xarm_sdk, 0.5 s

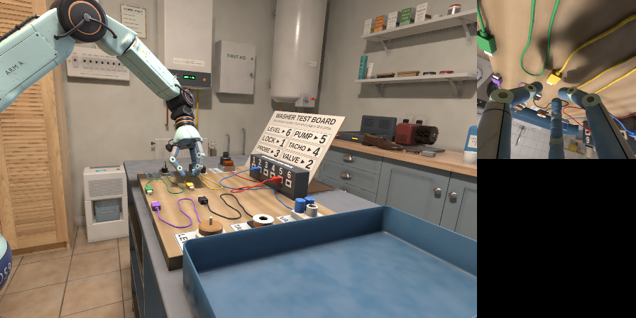R 498 74 898, 4 -52 -85, 100 3 3, 22, tips 0 -34 147, 10 6 147, -10 6 147. Base. Camera 278 -703 1116, 42 88 -21, 90 -42 5
arm.set_servo_cartesian([497.9, 73.7, 897.8, 177.8, 31.6, 90.4])
arm.set_gripper_position(132)
arm.move_thumb(0.0, -33.7, 146.9)
arm.move_index(10.4, 5.9, 146.9)
arm.move_middle(-9.9, 6.0, 146.8)
base.move(0.0, 0.0, 0.0)

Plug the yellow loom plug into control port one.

arm.set_servo_cartesian([501.3, 76.9, 866.8, 178.0, 31.3, 90.8])
arm.set_gripper_position(134)
arm.move_index(10.6, 5.8, 146.9)
arm.move_middle(-10.3, 5.4, 146.9)
